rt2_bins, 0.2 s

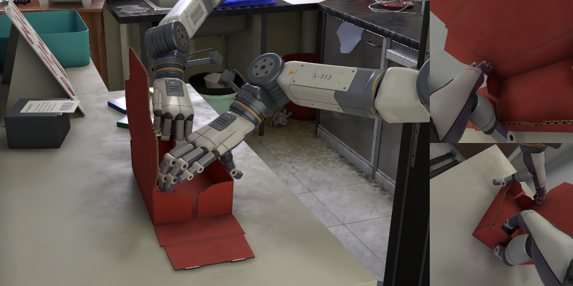R 492 -123 817, 16 1 -99, 18 98 4, 3, tips 16 38 122, 22 57 123, 7 56 122, -10 41 60, -21 40 55. L 524 48 822, 21 0 -98, -97 -15 -21, 96, tips 15 37 106, 21 -129 107, 4 -129 108, -13 -130 104, -30 -124 84. Base. Camera 941 912 1311, -42 -82 -39, -89 46 0

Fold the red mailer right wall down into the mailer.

0 128 129 127 110 131 128 255 128 128 128 129 127 128 128 127 128 128 129 126 128 128 127 128 128 128 128 128 128 0 128 128 128 128 128 128 128 128 128 128 128 128 128 128 128 128 128 128
